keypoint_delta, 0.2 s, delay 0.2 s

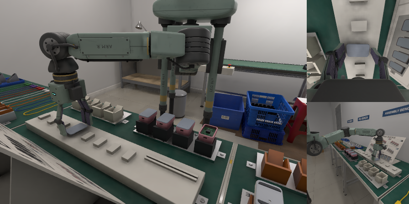R -251 284 472, 0 100 0, -56 0 -83, 72. Base. Camera 309, 0 39 92, 100 -1 0

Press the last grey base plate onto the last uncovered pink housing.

R500500500491500486509500514 B500500500
